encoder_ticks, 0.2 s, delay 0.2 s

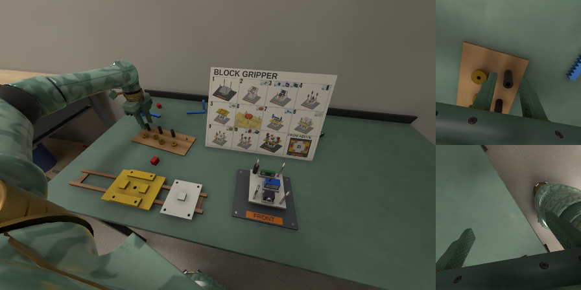R joints 113 78 -76 125 158 -137 15, 387 -350 198, 1 0 -100, -100 5 -1, 110. L joints 104 76 -98 76 123 -101 -47, 490 568 47, -1 0 -100, 98 21 -1, 35. Torso joints 230. Base. Head 29 46. Camera 185 39 444, 61 33 -72, 48 -88 0
3329,2936,1186,3475,3844,484,2219,110,3237,2910,932,2909,3451,895,1517,35,230,0,0,2048,2373,2569

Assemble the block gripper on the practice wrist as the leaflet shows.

3329,2937,1186,3475,3844,484,2218,110,3223,2908,932,2907,3441,916,1507,35,230,0,0,2048,2372,2570
